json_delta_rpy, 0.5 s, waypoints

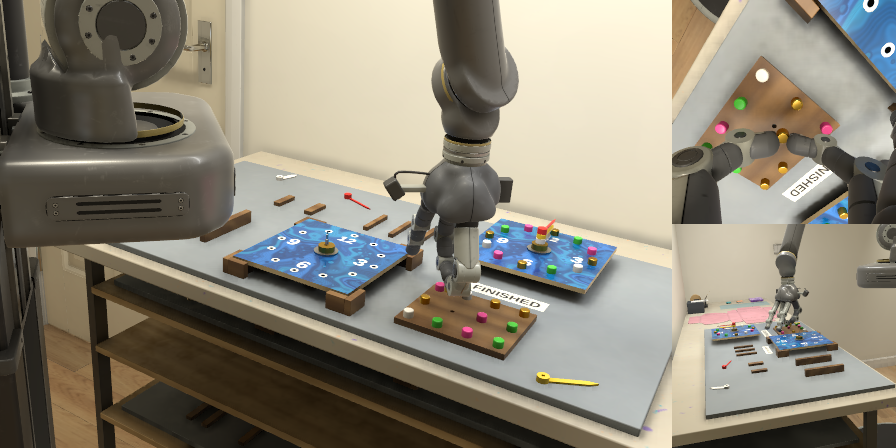R 481 92 57, 1 0 -100, 17 98 0, 6, tips 0 -17 158, 30 114 166, 0 13 160, -30 116 163. Base. Camera 70 -727 487, 27 89 -36, 96 -26 6

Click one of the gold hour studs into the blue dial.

{"arm": {"position": {"x": -32.4, "y": 112.3, "z": 14.8}, "rotation": {"roll": -0.1, "pitch": 0.1, "yaw": 0.0}, "grip": 0.00, "thumb": {"thumb_x": 0.0, "thumb_y": 2.2, "thumb_z": -1.6}, "index": {"index_x": 0.0, "index_y": -3.0, "index_z": 2.0}, "middle": {"middle_x": 0.0, "middle_y": -3.8, "middle_z": -1.8}, "ring": {"ring_x": 0.0, "ring_y": -5.0, "ring_z": 4.0}}, "base": {"forward": -0.2, "left": 0.0, "turn_left": 0.0}}
